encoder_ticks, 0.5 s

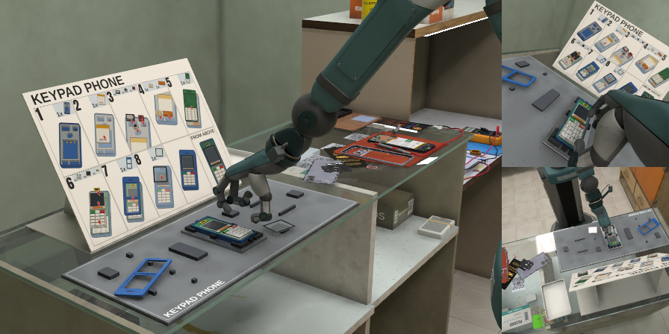R joints -3 23 121 -2 18, 590 53 44, 4 19 -98, 98 -20 0, 30, tips 16 16 107, 16 78 108, 6 44 73. Torso joints 675. Camera 74 1033 534, 43 -84 -33, -89 -45 -1
2014,2307,3421,2023,2257,30,16,16,107,16,78,108,6,44,73,675

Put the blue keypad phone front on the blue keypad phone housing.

2018,2305,3413,2041,2235,30,16,16,107,16,78,108,6,44,74,675
